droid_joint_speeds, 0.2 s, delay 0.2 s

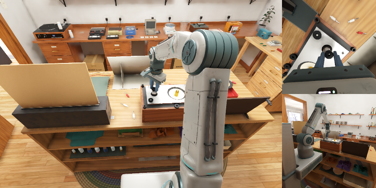R joints 9 31 17 94 -10 56 -120, 595 37 190, 1 1 -100, 74 68 1, 29. Torso joints 602. Base. Head -3 45. Camera 5 146 736, 71 -4 -71, -5 -100 0

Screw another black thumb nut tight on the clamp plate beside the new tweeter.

[0.11, 0.24, 0.35, -0.31, -0.30, 0.17, -1.32, 1.00, 0.000, 0.000, 0.000, 0.00, 0.00, 0.00]
